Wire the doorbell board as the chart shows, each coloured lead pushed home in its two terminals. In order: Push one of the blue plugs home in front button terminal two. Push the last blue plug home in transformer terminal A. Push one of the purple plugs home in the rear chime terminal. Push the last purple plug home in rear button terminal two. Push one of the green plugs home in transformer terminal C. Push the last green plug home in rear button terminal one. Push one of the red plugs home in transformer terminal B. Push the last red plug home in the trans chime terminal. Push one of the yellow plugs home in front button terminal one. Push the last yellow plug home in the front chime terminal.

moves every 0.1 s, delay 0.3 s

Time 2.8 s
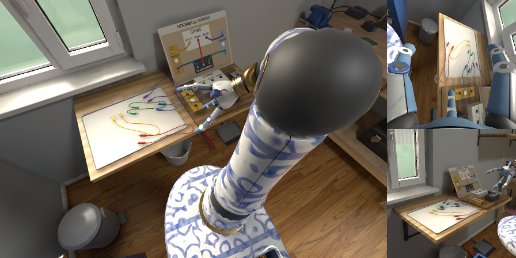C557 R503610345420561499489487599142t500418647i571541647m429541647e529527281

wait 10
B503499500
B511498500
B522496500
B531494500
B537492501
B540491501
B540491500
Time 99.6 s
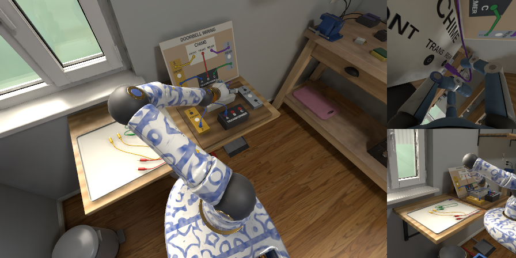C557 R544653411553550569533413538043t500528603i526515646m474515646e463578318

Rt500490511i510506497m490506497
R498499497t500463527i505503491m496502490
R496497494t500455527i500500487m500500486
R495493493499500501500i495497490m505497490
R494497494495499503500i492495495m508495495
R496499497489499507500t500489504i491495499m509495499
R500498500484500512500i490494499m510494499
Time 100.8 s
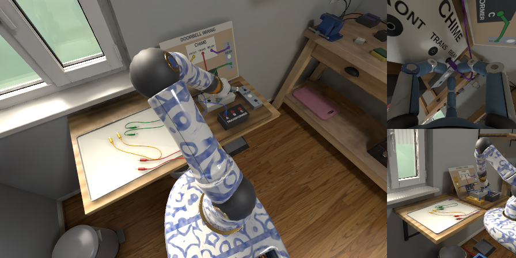C557 R543651408540577550549436560020t500484631i517510631m483510631e498547321

R505505510476498521500t500497502i503501503m497502503
R503504505485499513500
R501503501493500506500t500494504i506504504m493504506
R500502501498500503500i503502502
Rm499500501
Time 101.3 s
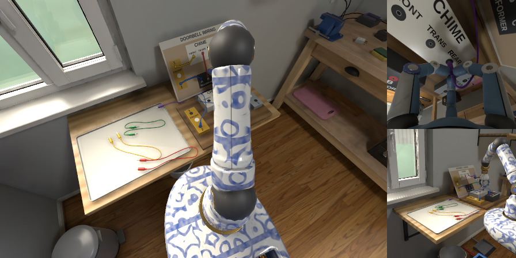C557 R545652412506600506562491578011t500486630i512507630m489506629e524555337

hold
hold
R500501499t500505500i497498500m504498500
R500502499t500506500i495497500m505497500
Rt500506499m505497499
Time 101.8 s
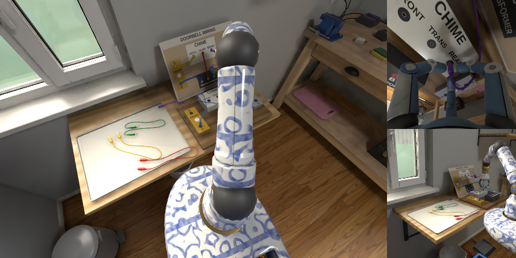C557 R545653412502600502562497579022t500481633i516509633m484509633e526556338

R500501499t500505499i495497499m505497499
Rt500500499i495497500m505497500
Ri499499499m501500499
R500501499t500507495i490494492m510495492
R499503499t500516489i481490482m519490482
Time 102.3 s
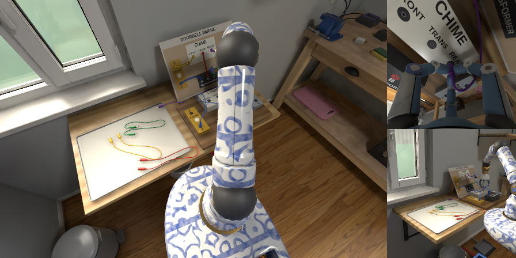C557 R545654411502600503562497579009t500487633i511506633m489506633e526556338

R499505499t500520484i476487474m524487475
R500506499t500519486i476486476m523487477
R500508500
R500510500
R500510500
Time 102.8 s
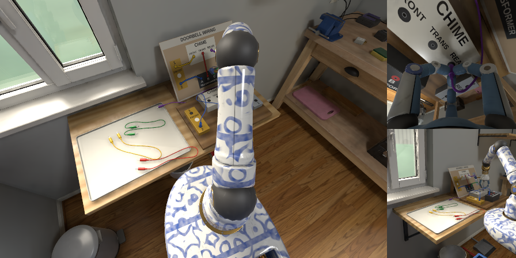C557 R545655411502600503562497579007t500489631i510506632m491506631e525556338

R500508500
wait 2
Rt500510493i486492489m513492489
R500507500t500501500i499500500m501500500
R500505500t500499500i501500500m499500500
R500503500t500498500i501501500m499501500
R500499500t500497500i502501500m498501500
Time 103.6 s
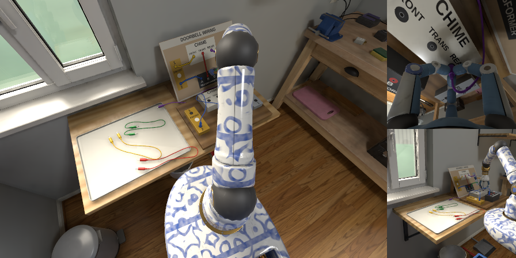C557 R545656411502600503562496579007t500489631i510506631m491506631e525557339

R500493500t500497500i502501500m498501500
R500483500t500494501i505503501m495503501
R500475500t500496501i504502501
R497470499502500500500t500497501
R492467498505501500500
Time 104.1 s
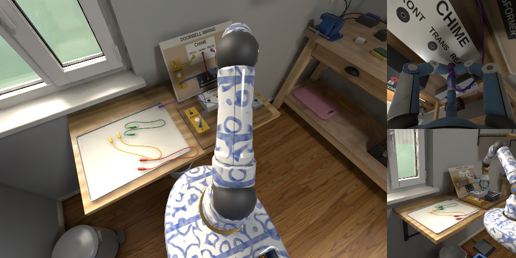C557 R545653411502600503562497579015t500484632i513508632m487508631e525555337

R482468495512502501500
R471474493519503503500m499500500
R459483491523504505500
R451492490525505506500
R447498490524506508500
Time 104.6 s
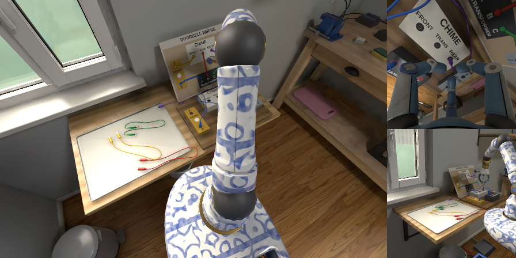C557 R537637410501598520564484575022t500481633i516509633m484510632e523543323

R447501490522506510500
R448501490513508514500
R448500491502508517500
R447500494490506516500
R448499495480504512500
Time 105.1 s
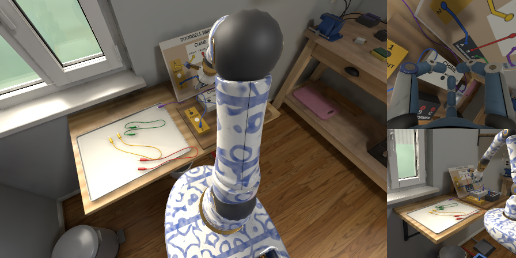C557 R509634406490582556577470557022t500481633i516509633m483509632e519533305

R447499494476503509500
R447499494475502507500
R448499495474501506500
R447499495474501505500
R449500496475500504500
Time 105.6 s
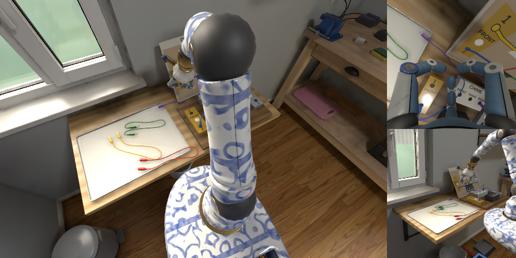C557 R483635402477592533584502554022t500481633i516509633m483509632e512536309

R453501496476500504500
R466501497483500504500
R480500498490500503500
R491500499495500501500
R497501500
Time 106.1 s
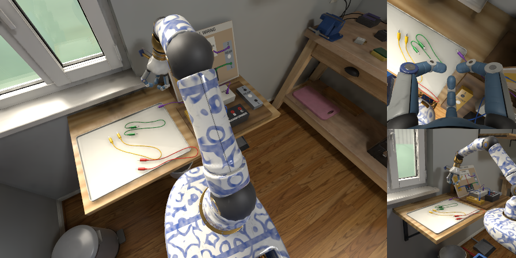C557 R454635397470595488584533544022t500481633i516509633m483509632e498554329

R500500500
hold
hold
hold
Rt500501505i492495502m509495502
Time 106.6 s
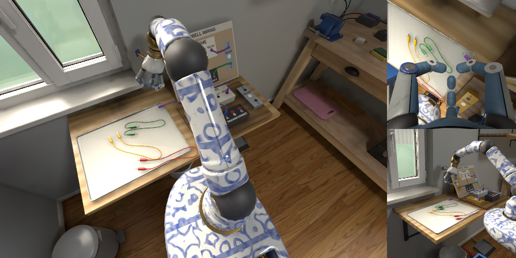C557 R452635397469594483583535543022t500481633i516509633m483509632e497557332

hold
Rt500500504i491495502m509495502
Rt500499502i491495501m509495501
Ri494497502m506497502
Rt500499501i498499503m503499503
Rt500499501i500501504m500501504
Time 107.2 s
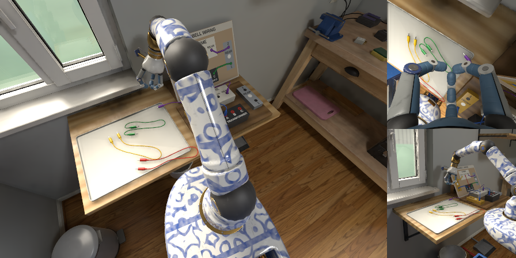C557 R452635397469594484583535543008t500481638i507504636m493504635e497557332

Ri502502505m498502505
Rt500500501i502502505m497502505
Rt500499501i504502505m496502505
Rt500499502m497502504
Rt500496504i502501502
Rt500493506
R500500500500502500500t500493505
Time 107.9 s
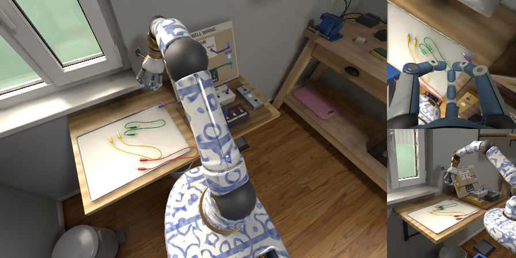C557 R452635397469594484583535543014t500480640i511506645m489506645e497557332

R500500500499505499500
R501500499498510497500
R502500499498514495500
R502500499498516495500
R502500499498517495500
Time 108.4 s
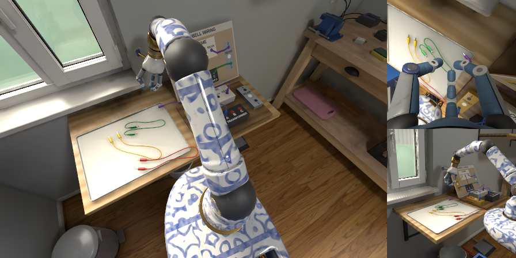C557 R452635397469594484586535538021t500472647i512507647m488507647e497556331

R503501499498518495500
R502501499499518495500
R502500499499518495500
R502500499499518495500
R502501500499518495500
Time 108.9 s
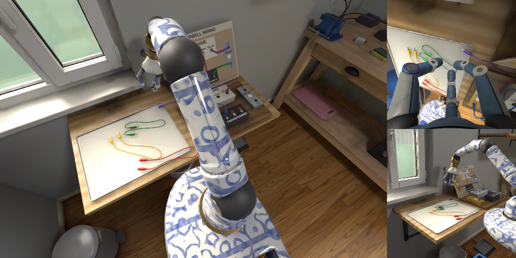C557 R453635396473596489595528511021t500472647i512507647m488507647e495555328

R502501499499518496500
R502501499499518496500
R502500499500518496500
R502501499500518497500
R502500498500518497500
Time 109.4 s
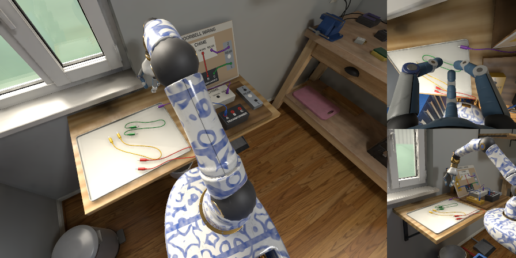C557 R454636396479598495595519474021t500472647i512507647m488507647e491553323

R502500499500518497500
R502501499500518497500
R502501499501518497500
R502500499501518497500
R502500499501518498500
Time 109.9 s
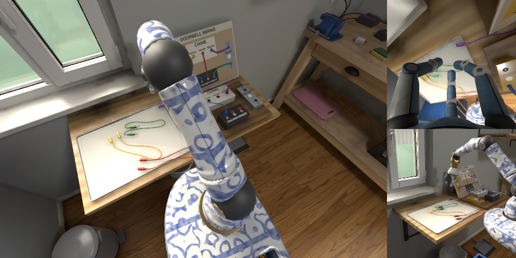C557 R456636396484599501581513443021t500472647i512507647m488507647e488551320

R502501499501518498500
R503501499501518498500
R502501499501518498500
R502501499502518499500
R502501499502518499500e489501491
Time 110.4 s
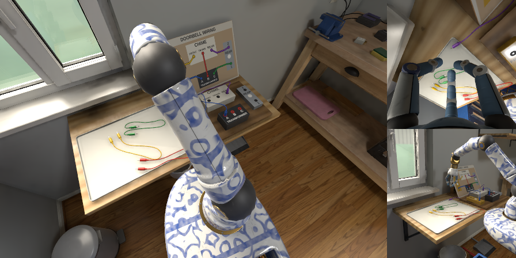C557 R457637396490599507558512419021t500472647i512507647m488507647e485550315

R502503499502517499500e484505490
R501507499501515499500e476512489
R501514499501510499500e476515492
R500520500501504500500e481515496
R501524500e485515500
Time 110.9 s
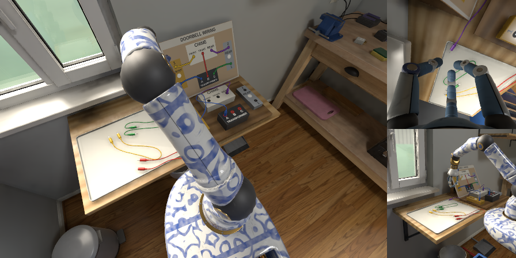C557 R458638395495599512531513406021t500472647i512507647m488507647e480551312

R500526500500500500500
R500527500
R500526500
R500526500
R500526500
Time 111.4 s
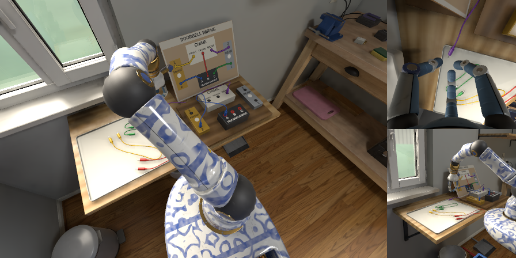C557 R458650395496599513522514404021t500472647i512507647m488507647e470560311

R500523500
R500520500
R500516500
R500512500
R500507500
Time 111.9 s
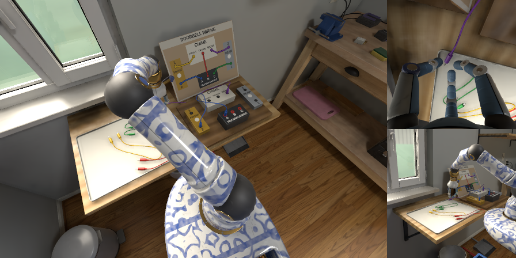C557 R458664395496599513522514404021t500472647i512507647m488507647e468565314

R500503500
R500501500
hold
hold
hold
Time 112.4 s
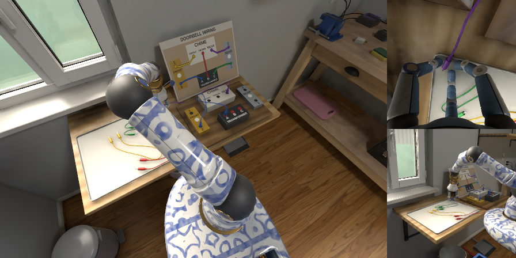C557 R458668395496599513522514404021t500472647i512507647m488507647e467567315

hold
R500499501
R499499501
R500500501
R500501500
R500501500
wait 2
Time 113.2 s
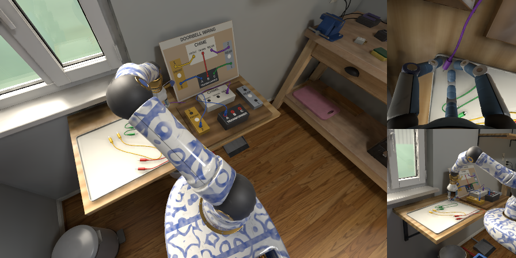C557 R458668396496599513522514404021t500472647i512507647m488507647e467567315

Rt500510500i495497500m505497500
Rt500512500
Rt500513498
Rt500515496
Rt500515495i497498499
Rt500514496i495496498m502497498
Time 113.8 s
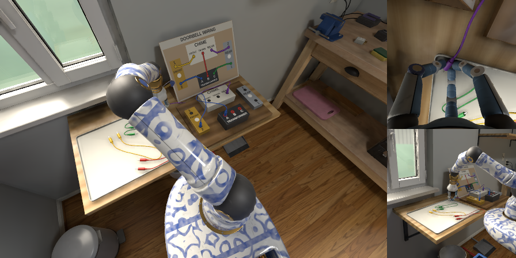C557 R458669396496599513522514404009t500481647i508505647m492505647e467567315

Rt500515495i494492496m503494497
Rt500515494i494487494m503491495
Ri495485494m504488495
Ri494485493m505486494
hold
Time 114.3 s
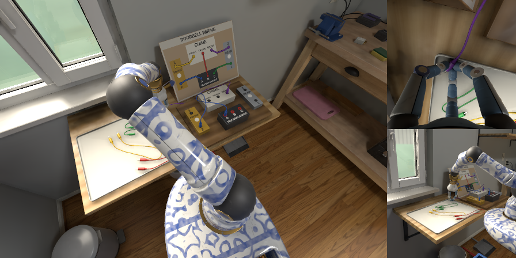C557 R458668396496599514522514404008t500487647i508509648m492507648e467567315

hold
R500498500i499494498m502496499
R500495500500500499500i499491497m502494499
R500490499i499488496m503492498
R500486497i496486495m504489497
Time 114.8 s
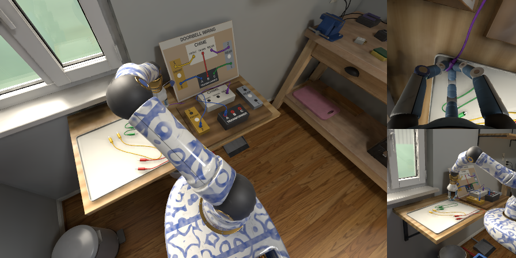C557 R458668396496599513522514404007t500486648i507508648m492506647e467567315

R500488489498500499500i494485493m504486495
R499492480495500499500i493484493m505485494
R498495473494500499500
R499499469494500498500
R498501469493500498500
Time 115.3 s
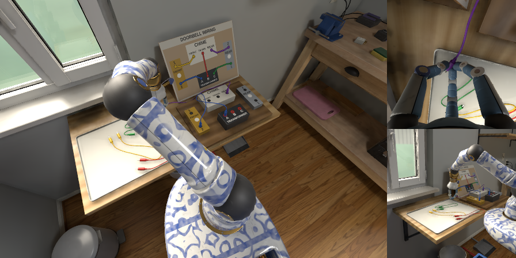C557 R458663392498599512523512403007t500486648i508507648m493506648e467565313

R498503474494500499500
R499507484496500499500
R500510491
R499509497
R500506500
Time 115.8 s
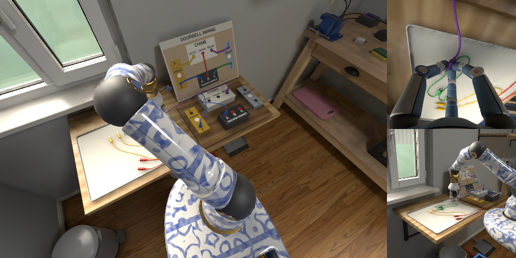C557 R457664377500600501523501403006t500485648i507505647m493505648e467560306

hold
R500501500
hold
hold
hold
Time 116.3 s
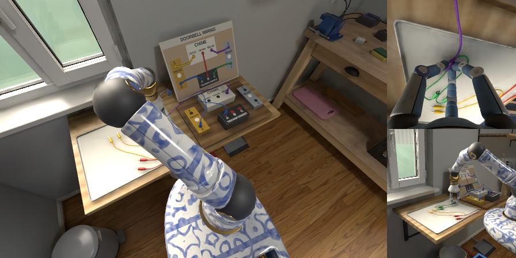C557 R457667376501600500523500403006t500485648i507505647m493505648e466562306

hold
R500502500
R500504500
R500505500
R500506500
R500499500
Ri499499499
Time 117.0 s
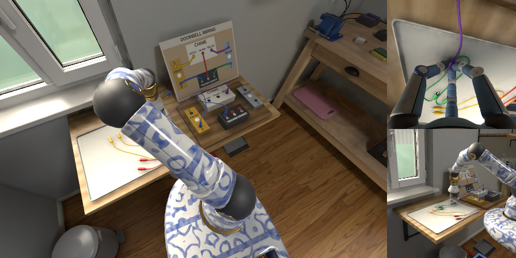C557 R457668376501600500523500403006t500485648i507505647m493505648e466562307

Ri499499499
Ri498498499
Ri498494498
Ri498490497
Rt500494499i503497499m495503501
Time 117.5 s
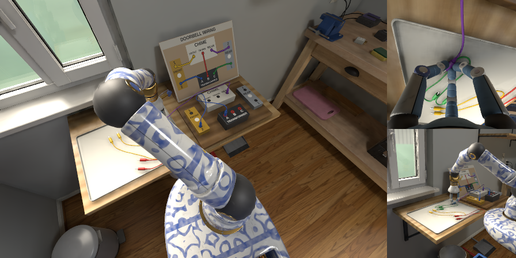C557 R457668376501600500523500403006t500486648i507508647m493505648e466562307

Rt500493498i507500500m494503500
Rt500493498i507501500
Rt500493498i506505501m495503500
Rt500489500i501503500m499501500
Rt500490501i500501500m500500499
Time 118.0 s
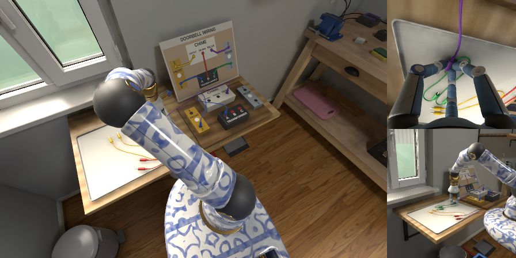C557 R457668376501600500523500403016t500480646i512506647m488508648e466562307

Rt500494501
Rm500499499
Rt500501500i500499500
Rt500501500
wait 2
R500496499
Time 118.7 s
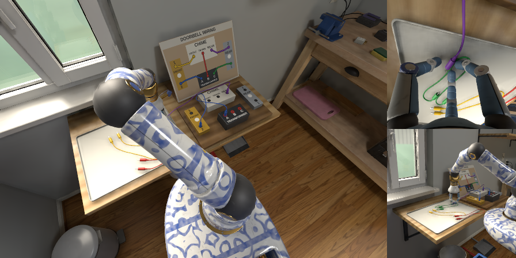C557 R457668376501600500523500403025t500469647i513509647m487508647e466562307

R500491499
R501484500e500496494
R501478501e498497491
R500477500e500495492
R500480499e503493494
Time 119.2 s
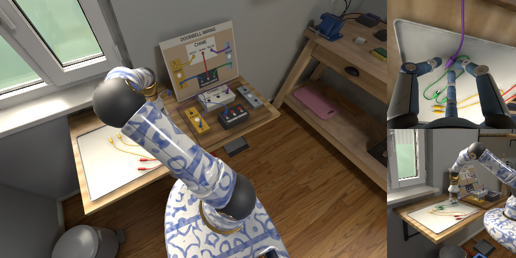C557 R457666376501600500523500403025t500470647i514508647m487508647e466561306

R500487500e502496498
R500494500
hold
hold
hold
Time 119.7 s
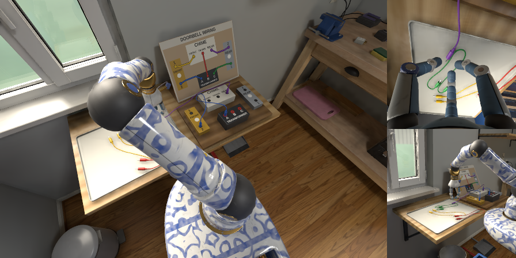C557 R457656376500600501523500403025t500470647i514508647m487508647e467558302

R500497500t500491494i503501486m496502486
R500493500t500495490
R501488500499498501500t500500487m496502489
R501486501499494503500t500508491i503502496
R502490502499486505500
R503496501499479508500t500505499
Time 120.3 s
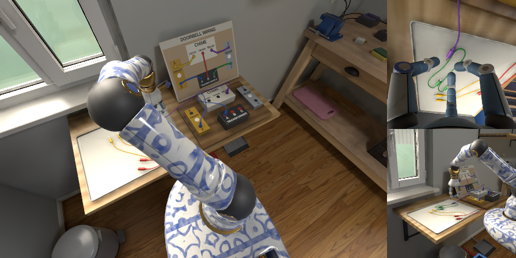C557 R457654376500600500523500403030t500465639i514508635m485508634e468557302

R505501502500475510500t500506500
R505503502501473511500t500506500
R505503502502472511500t500503499i499500499m501500499
R505503502503471512500t500503499i496498498m504498498
R505503502504472512500t500502500i501500500m499500500
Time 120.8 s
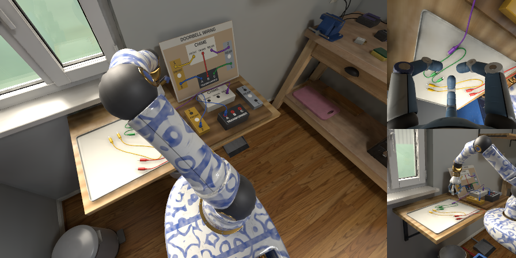C557 R458651377488599497554504416026t500475633i516509633m484509633e477551307

R504504501505473512500t500502499i499499499m501499499
R504504501506473513500t500502500i502501501m498501501
R505504502506473513500
R505503503508473513500t500501501
R504503502509474513500
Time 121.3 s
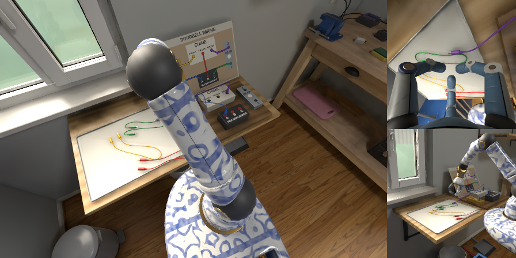C557 R460653377469595493586524455021t500480632i515509631m485509632e488548314

R505504501510475513500e513503514
R505505502510477513500
R506506503508482510500
R508508503505488506500
R507507503502494503500
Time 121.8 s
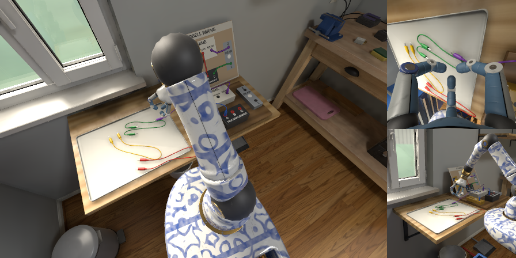C557 R462655378452587488587548504022t500481633i516509632m484509633e496549322

R505504502
R502502501
hold
R500500500
hold
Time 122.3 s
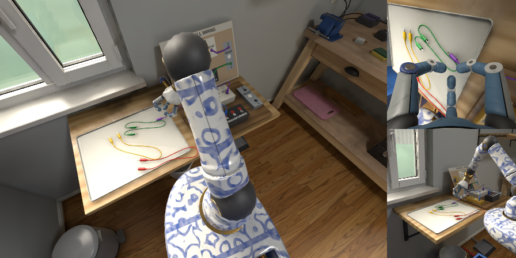C557 R465658380447584486581555520022t500481633i516509632m484509633e498551326

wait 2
Rt500511506
Rt500515501
Rt500521491
Rt500524484
Rt500522482
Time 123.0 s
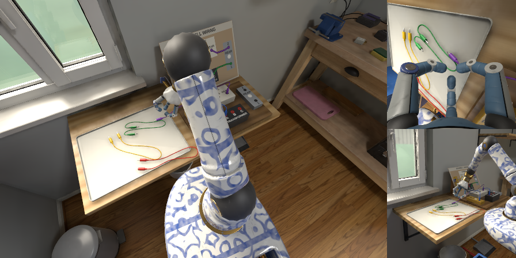C557 R465658380447584486582554520019t500486636i516509632m484509633e498551326

Rt500519481
Rt500517480
hold
hold
R496505499502500497500
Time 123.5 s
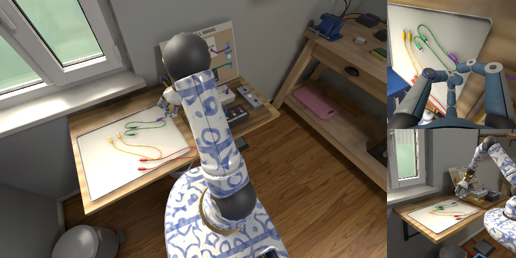C557 R465658380447584486582554520021t500517616i516509632m484509633e498551326

R490510497503500493500
R484516495503500489500
R482521495504500487500
R485521496503500490500t500500501
R490517497502500494500
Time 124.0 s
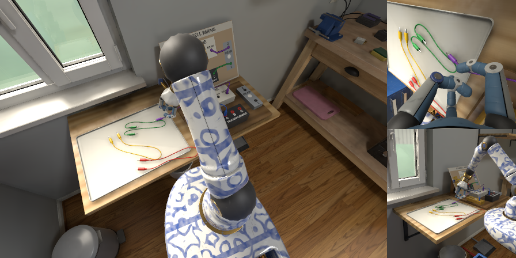C557 R462661379453588488585548521028t500528602i516509632m484509633e493552324

R495511499
R498507500t500500499
Rt500500498
hold
hold
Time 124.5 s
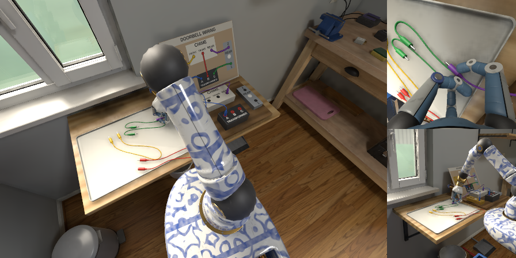C557 R457670378465593492590536523028t500528603i516509632m484509633e486556324

hold
Rt500500501
Rt500500502
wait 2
Ri491495502m509495502
Rt500500499
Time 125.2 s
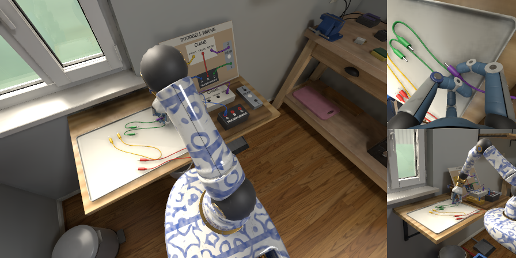C557 R457671378465593492590536523028t500528602i516509632m484509633e486556324

Rt500500498i491495500m510495500
Ri489494497m512494495
Ri488495496m514494493
Ri487496495
Rt500500501i488498495m513498493
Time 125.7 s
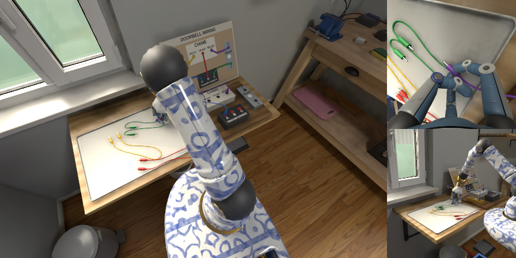C557 R457671378465593492590536523020t500528601i511505635m488505637e486556324

Rt500500502
Ri488499494
hold
hold
R500497500
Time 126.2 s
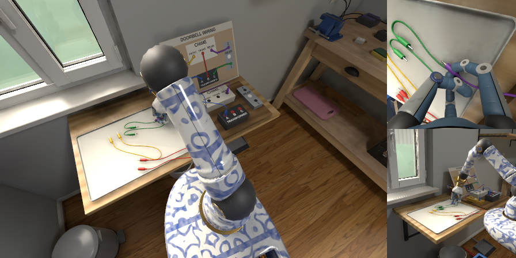C557 R457671378465593492590536523018t500528602i510502637m488502637e486556324

R500495500
R500492500
R500491500
R500494500
hold
